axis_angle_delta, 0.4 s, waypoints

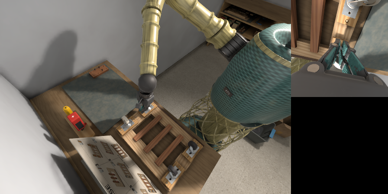R 644 -112 954, 1 0 -100, 42 -91 0, 8. Base. Camera 821 259 1652, -25 -52 -81, -94 33 8

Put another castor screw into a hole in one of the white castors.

position: 0.1 -0.1 -0.8; rotation: 0.05 0.02 -1.00 0.5; gripper: 0.0
base: 0.0 0.0 0.0
